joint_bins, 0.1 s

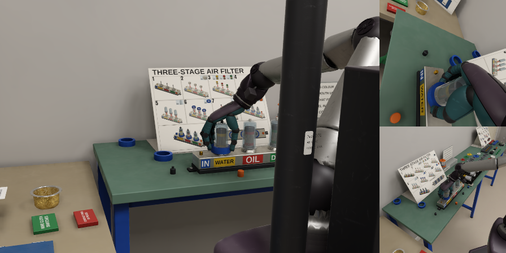R joints 68 40 69 96 -6 49 -61, 529 -57 70, -1 0 -100, 59 80 -1, 49, tips 16 14 124, 22 77 125, 4 79 125, -12 72 122, -27 74 110. Torso joints 584. Base. Camera -508 519 409, 88 -41 -23, -41 -91 2

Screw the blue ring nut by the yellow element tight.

113 108 107 139 130 108 167 92 128 128 128 128 128 128 128 128 128 128 128 128 128 128 128 128 128 128 128
